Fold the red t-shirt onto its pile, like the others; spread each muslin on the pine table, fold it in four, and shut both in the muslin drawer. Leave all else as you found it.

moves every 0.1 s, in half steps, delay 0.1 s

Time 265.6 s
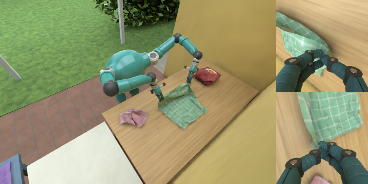C550 R546710405540591486541469414000t500501643i512501647m488503647e461643374 L619710459483585450558550565000t500506645i512495647m488497646e596657555

hold
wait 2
R493516511500498502500 L493516511502506500500
R485532522503498506500 L485532522504512499500
R482538527505496507500 L482538527504512499500
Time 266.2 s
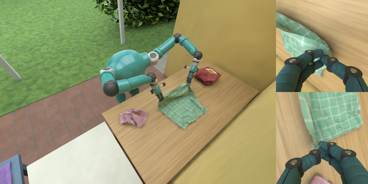C550 R546711406539591487541470414000t500501643i512501647m488503647e461643374 L618711460482585451559550564000t500506645i512495647m488497646e595656555

R482538527505496505500 L482538527506512501500
R480538527503496506500 L482536527506512501500
R482536527503498506500 L482536527504512501500
R480534529505498507500 L482534529504512501500e493504511
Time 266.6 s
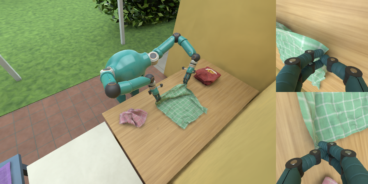C550 R542718411536593490544474414000t500501643i512501647m488503647e463646373 L615718465478587455564548561000t500506645i512495647m488497646e594656557

R480534529505496507500 L480534529506514501500
R480532529503496506500 L480532529506514499500
R480532529503496506500 L480534531506512499500
R480532531505498507500e517504504 L480532531504510501500
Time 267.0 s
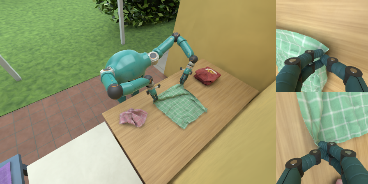C550 R537726418531595493548478415000t500501643i512501647m488503647e466649373 L609726472473588461570546555000t500506645i512495647m488497646e592656558

R480532531505498507500e519506505 L480530529503508504500
R478528531505498507500 L478530531503508504500
R478526529505500507500 L480526531502506502500
R486516518 L487516520502504500500
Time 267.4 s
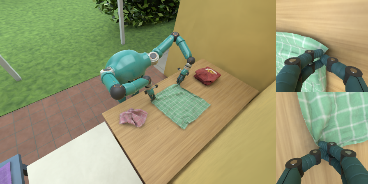C550 R532733425526596497550484415000t500502643i512501647m488503647e470651373 L605733479469588465572546551000t500506645i512495647m488497646e590655560

R495506507500500502500
hold
hold
hold
hold
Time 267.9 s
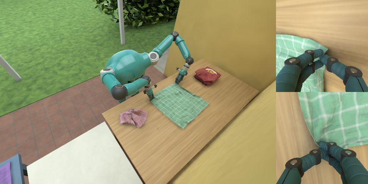C550 R530735428524597498550486415000t500502643i512501647m488503647e472652374 L603735481468589467573545551000t500506645i512495647m488497646e589655561

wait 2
Rt500510494i500488493m500488493 Lt500487493i500512494m500509495
Rt500496499i500502497m500501497 Lt500499497i500500497m500497498
Rt500479502i500515499m500516499 Lt500514500i500486499m500484500
Rt500478503i500521500m500517500 Lt500519501i500481500m500479501
Rt500469506i500526502m500523502 Lt500518502i500482501m500482501
Rt500482502m500513501 Lt500509501i500491501
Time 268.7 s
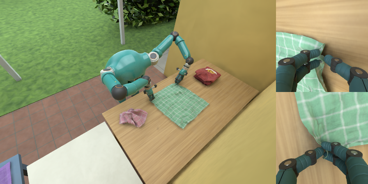C550 R530735428524597498550486415000t500495642i512506645m488509645e472652374 L603735481468589467573545551007t500513644i512488646m488489646e589655561

Rt500493500i500506500m500506500 Lt500503500i500497500m500497500
Rt500501500 Lt500502500
Rt500502500m500499500 Lt500502500
Ri500499500
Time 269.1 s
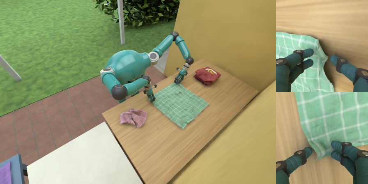C550 R530735428524597498550486415035t500473645i512526646m488525647e472652374 L603735481468589467573545551032t500524645i512476647m488475647e589655561

Lt500502500
hold
Lt500502501
Lt500502501
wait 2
R498468500 L505470505t500503501
R496436501 L509440509500504498500e484500516
R495432497500500502500 L506438503499514494500t500500499
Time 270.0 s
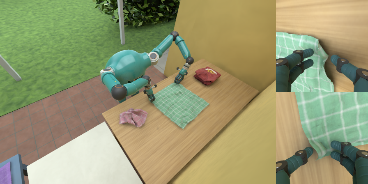C550 R530733427524597498550486415033t500474645i512525646m488524647e471651374 L603733481468589467573545551034t500526646i512476647m488476647e588655562

R499448492499500506500 L503454492500522488500t500498499
R504458483499500506500 L503468481500526486500
R507458477499498506500 L504470473500528486500t500499500
R508462471 L504472467500528486500
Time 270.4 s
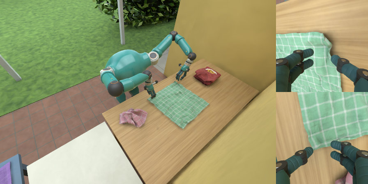C550 R530720426522598498551487415033t500474645i512525646m488524647e466644375 L605722480471591471583539540033t500526645i512476647m488476647e588655562

R511466466501500504500e486490502 L505476463500526486500
R513472464499500506500e490490501 L506480459498526486500
R513476462499500506500 L506484457498528484500
R512482458499500506500 L506488455500528484500
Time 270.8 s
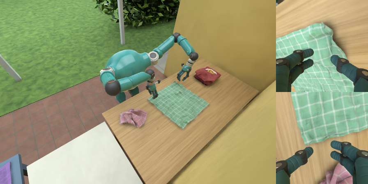C550 R532713419518598497552488415033t500474645i512525646m488524647e463642375 L606717473475594477593530521033t500526645i512476647m488476647e595656556

R512488458499500504500 L506492455500526486500
R512492458499500504500 L506494453500526488500
R510496456499500504500 L504498453501528490500
R508500453499498504500 L503500449501528490500
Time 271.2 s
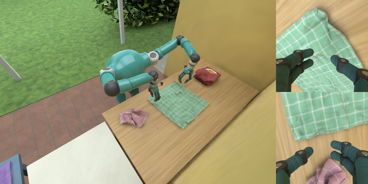C550 R535710410514599497552490415033t500474645i512525646m488524647e462644374 L608715463481596481598520502033t500526645i512476647m488476647e602658546

R505502451 L500500445501528492500
R503500447498500502500e489504495 L500500441501526492500
R502500443 L499500437503526492500
R502500441498500502500 L497500434503528494500
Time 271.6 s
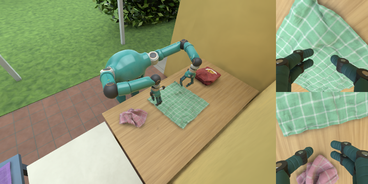C550 R536710399511599496553491416033t500474645i512525646m488524647e460646372 L608715451484598486597514481033t500526645i512476647m488476647e609662533

R499502437 L494500428501528494500e519510419
R497502434500500502500 L494502426501528492500e514512415
R496502428499500504500 L493502422501528492500e510512410
R496504426 L493506418501528492500
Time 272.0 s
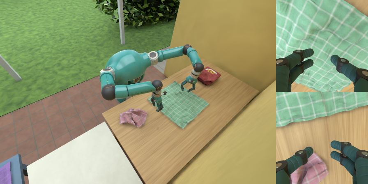C550 R536710386510599496553491416033t500474645i512525646m488524647e458648370 L608715436486599491592509461033t500526645i512476647m488476647e614665515

R495504424498500502500 L492504414501528492500
R493504420498500502500 L490504413501526492500
R490506417498500502500 L489504409501526492500
R490506415498500502500 L489506405501528492500
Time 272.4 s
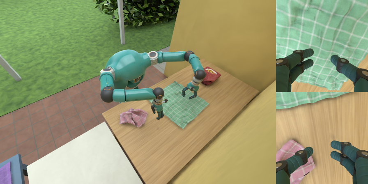C550 R535711369507600495554492416033t500474645i512525646m488524647e456652368 L607716418490599495582505443033t500526645i512476647m488476647e614668494

R490508413498500502500 L488508403501528492500
R491508408498500502500e512510498 L486510399501528492500
R489510407498500502500 L485510395501528492500
R489510409498500502500 L487510395501526492500
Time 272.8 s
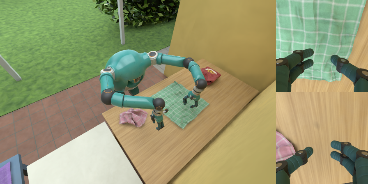C550 R533713350505600495554493416033t500474645i512525646m488524647e457655367 L605718397495600498568502427033t500526645i512476647m488476647e607670471

R488512411498500502500 L488510401501524492500
R492508441498500502500 L491508433501516494500
R497504476
hold
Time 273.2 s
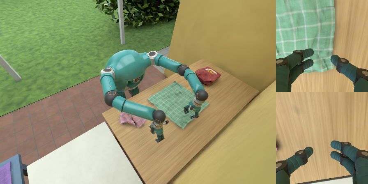C550 R531715332504600495554494416033t500474645i512525646m488524647e461659367 L602720377499600501555501417033t500526645i512476647m488476647e592671450

hold
L502500498498500500500
R500500500 L500500498
B500501500
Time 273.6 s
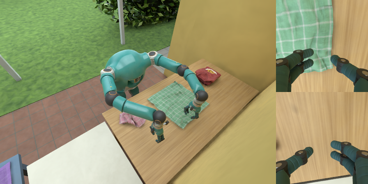C550 R531715332503600494554493416033t500474645i512525646m488524647e462659367 L603720377500600500555500416033t500526645i512476647m488476647e592671450

B500504501
B501509503
B501515504
B502520506
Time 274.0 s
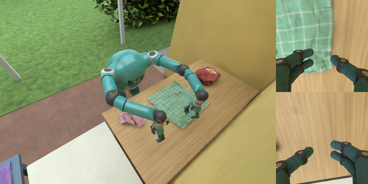C550 R533715333504600494554493416033t500474645i512525646m488524647e464659368 L604719378500600500555500417033t500526645i512476647m488476647e594671451

B502525507
B502529508
B502532509
B503533510
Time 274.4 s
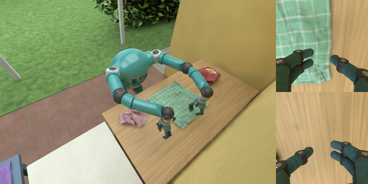C550 R546715339504600494556493417033t500474645i512525646m488524647e475659373 L616720386500600500557500418033t500526645i512476647m488476647e603671459

B503535510
B503536510
B502537510
B502536510
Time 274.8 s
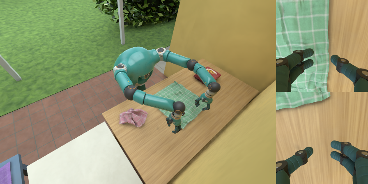C550 R561715348504600494558493419033t500474645i512525646m488524647e492659381 L630720396500600500559500419033t500526645i512476647m488476647e617671470

B502534510
B503531509
B502527508
B502523506
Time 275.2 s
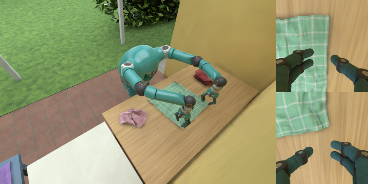C550 R581715360504600494561493421033t500474645i512525646m488524647e508659389 L648720411499600500562500421033t500526645i512476647m488476647e631671482

B502519505
B501514504
B500509503
hold
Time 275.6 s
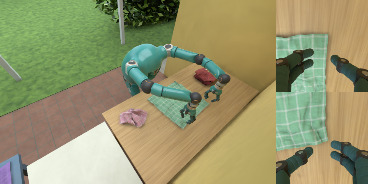C550 R591715366504600494562493422033t500474645i512525646m488524647e517659394 L657720418499600500563500422033t500526645i512476647m488476647e639671489

hold
hold
hold
hold
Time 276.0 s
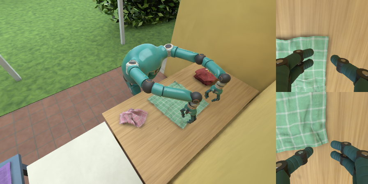C550 R591715366504600494562493422033t500474645i512525646m488524647e518659394 L657720418500600500563500422033t500526645i512476647m488476647e639671490

R506512497502498502500 L506508497
R511524492 L509516495
R513530492502498502500 L511522494
R511528492502498502500 L512520496
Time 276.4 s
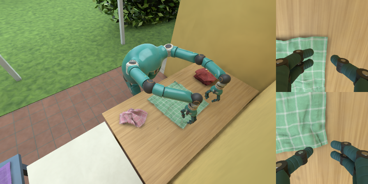C550 R592717366503600496563494422033t500474645i512525646m488524647e520661395 L658721418499600500563500422033t500526645i512476647m488476647e639672489

R511526492503496504500 L509520495
R509528493503496504500 L507520495
R507530495504498501500 L506522497
R506528497504498501500 L506522497
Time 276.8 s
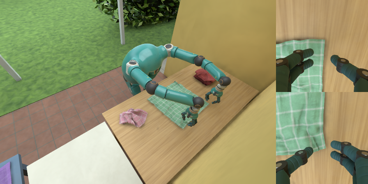C550 R595723364501600498565498424033t500474645i512525646m488524647e526665396 L660726417499600500563500422033t500526645i512476647m488476647e638674487

R504528497 L504524497
R502530498500498502500 L502524498
R502530498 L500524498
R502530500 L500524498
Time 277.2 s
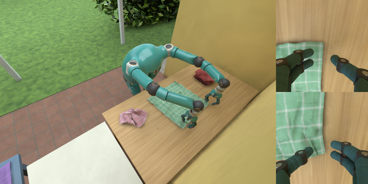C550 R595730364500600500566500425033t500474645i512525646m488524647e528669397 L661731416500600500563500422033t500526645i512476647m488476647e637677487

R500530498 L500526500
R500528500 L500526500
R500518500 L500516500
hold
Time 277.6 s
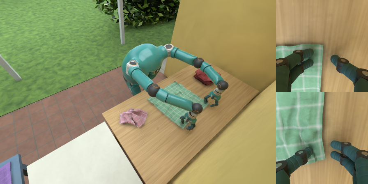C550 R596736364500600500566500425033t500474645i512525646m488524647e529673397 L661736416500600500563500422033t500526645i512476647m488476647e638680487

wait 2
R500500500
R500502500 L500502500
R500504500 L500504500
R500506500 L500506500
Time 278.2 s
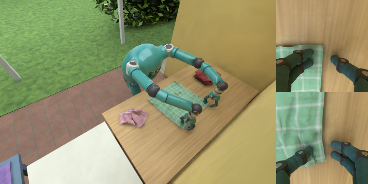C550 R596737364500600500566500425033t500474645i512525646m488524647e529673397 L661737416500600500563500422033t500526645i512476647m488476647e638680487

R500506500 L500506500
R500504500 L500504500
R500504500 L500504500
R500506500 L500506500
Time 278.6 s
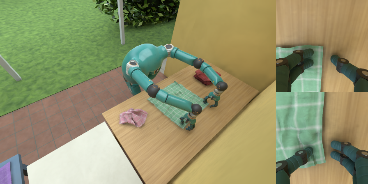C550 R596738364500600500566500425033t500474645i512525646m488524647e529674396 L661738416500600500563500422033t500526645i512476646m488476647e638680487

hold
hold
Rt500504500i500496500m500496500 Lt500496500i500503500m500504500
Rm500495500 Li500504500
Rt500504500i500496500m500495500 Lt500495500m500504500
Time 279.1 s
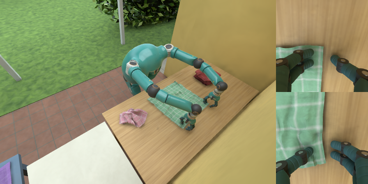C550 R596738364500600500566500425032t500475645i512524646m488524647e529674396 L661738416500600500563500422031t500525645i512476646m488477646e638681487

Rt500504500i500496500m500495500 Lt500496500i500504500m500504500
Rt500504500i500496500m500495500 Lt500496500m500504500
Rt500504500i500496500m500495500 Lt500496500i500503500m500504500
Rt500504500i500496500m500495500 Lt500496500i500503501m500504500
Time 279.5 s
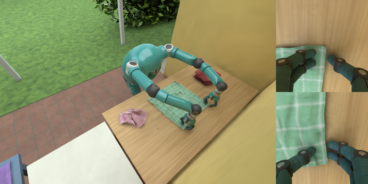C550 R595738364500600500566500425021t500480645i512519646m488517647e529674396 L661738416500600500563500422021t500519645i512481646m488481646e638681487

Rt500504500i500496500m500495500 L502504500t500496500i500503501m500504500
Rt500504500i500496500m500495500 Lt500496500i500503500m500504500
Rt500504500i500496500m500495500 Lt500496500i500504500m500504500
Rt500504500i500496500m500494499 Lt500496500m500504500
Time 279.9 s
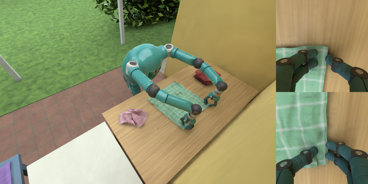C550 R596738364500600500566500425011t500484645i512514646m488512647e529674396 L661738416500600500563500422012t500514645i512484646m488486646e638681487

Rt500504500i500495500 Lt500496500i500503500m500504500
Rt500504500i500495500m500494500 Lt500496500i500503500m500504500
Rt500504500i500495500 Lt500496500i500503500m500504500
Rt500505500i500495500m500494500 Lt500495500i500503501m500504500
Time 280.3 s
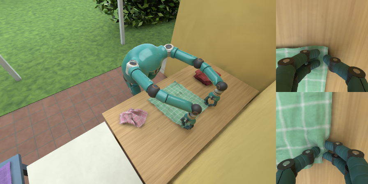C550 R596738364500600500566500425004t500488645i512510647m488508647e529674396 L661738416500600500563500422005t500511645i512488646m488490646e638681487

Rt500505500i500495500m500494499 Lt500495500i500504501m500505500
Rt500505500i500495500 Lt500494499i500504500m500505500
Rt500503500i500494500 Lt500494500i500505500m500505500
Rt500508497i500493497m500492497 Li500505500m500505500
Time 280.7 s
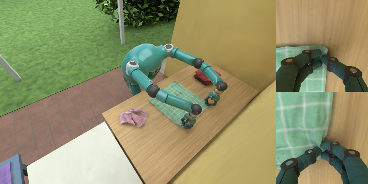C550 R596738364500600500566500425000t500491646i512506647m488504648e529674396 L661738416500600500563500422000t500507646i512491647m488494647e638680487

Rt500515492i500488493m500486493 Li500505500
Rt500522488i500483491m500481491 Li500506500
Lt500494497i500503498m500504498
Rt500518490i500484492m500487493 Lt500486493i500508495m500510495
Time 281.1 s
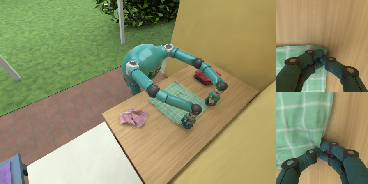C550 R596738364500600500566500425000t500495645i512504647m488499646e529674396 L661738416500600499563500422000t500504647i512496647m488497648e638680487

Lt500480489i500513493m500515492
Lt500480488i500514493m500516492
hold
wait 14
R498494502 L498494502
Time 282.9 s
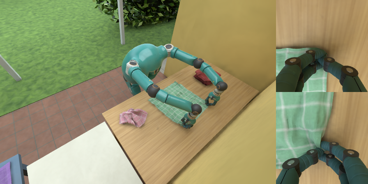C550 R596738364500600500566500425000t500496644i512504647m488497645e529674396 L661738416500600499563500422000t500500645i512497646m488500646e638681487

R497484505 L497482505
R495476505 L497474505t500483490
R495474505 L495474505
R495474505 L495474507
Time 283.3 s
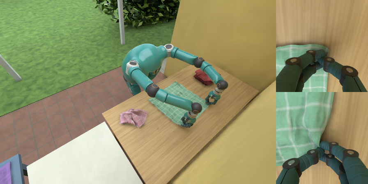C550 R595735364500600500566500425000t500497644i512504647m488497645e527672396 L661735417500600500563500422000t500500645i512498645m488500646e639679488

R495478505 L497476505
R497486505 L498486502t500505501i500498501m500496500
R500494502
hold
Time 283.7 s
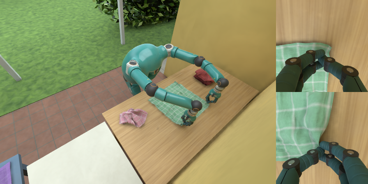C550 R594731365500600500566500425000t500497644i512504647m488497645e525669395 L660730418500600500563500422000t500502645i512497646m488498646e640677489

Lt500501499m500499500
Li500501500
Lt500501500i500499500
Lt500501500i500499500
Li500499500
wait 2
L493496505
L487494510502500498500t500505500i500495501m500494501
